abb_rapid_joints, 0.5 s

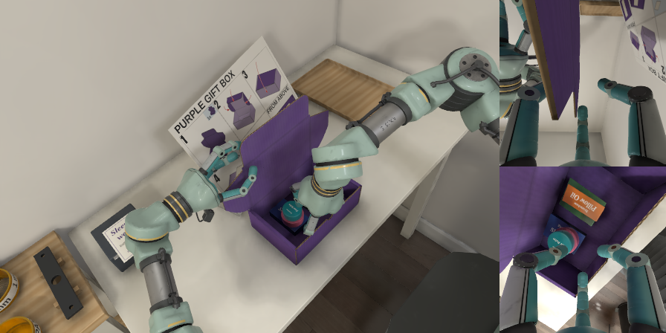R joints 116 11 -103 99 -108 94 57, 496 11 93, 24 0 -97, -97 -1 -24, 53, tips 0 -34 147, 30 17 146, -30 17 147. L joints 87 33 -75 56 -37 81 19, 633 82 243, 0 -100 0, 85 0 -52, 53, tips 0 35 147, 30 -17 147, -30 -17 147. Torso joints 204. Base. Camera 210 345 798, 54 -36 -76, -67 -73 -13
T_ROB_R: MoveAbsJ [115.9,11.1,-102.7,98.9,-108.2,93.6,56.9], vmax, fine, tool0;
T_ROB_R: g_MoveTo 52.5;
T_ROB_R: Set_thumb [0.0,-34.3,146.9];
T_ROB_R: Set_index [29.5,17.0,146.4];
T_ROB_R: Set_middle [-29.8,17.3,146.7];
T_ROB_L: MoveAbsJ [87.3,33.1,-74.5,56.3,-37.0,80.9,19.1], vmax, fine, tool0;
T_ROB_L: g_MoveTo 52.9;
T_ROB_L: Set_thumb [0.0,34.8,146.8];
T_ROB_L: Set_index [29.6,-17.3,146.9];
T_ROB_L: Set_middle [-29.7,-17.2,146.9];
Set_torso [204.3];
Set_base [0.0,0.0,0.0];

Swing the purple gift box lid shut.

T_ROB_R: MoveAbsJ [114.8,11.3,-103.0,100.4,-109.3,92.7,58.9], vmax, fine, tool0;
T_ROB_R: g_MoveTo 53.1;
T_ROB_R: Set_thumb [0.0,-34.6,147.0];
T_ROB_R: Set_index [29.9,17.1,146.5];
T_ROB_R: Set_middle [-30.1,17.5,146.8];
T_ROB_L: MoveAbsJ [86.1,33.3,-70.9,59.1,-39.6,77.6,6.3], vmax, fine, tool0;
T_ROB_L: g_MoveTo 53.5;
T_ROB_L: Set_index [29.9,-17.5,147.0];
T_ROB_L: Set_middle [-29.9,-17.4,147.0];
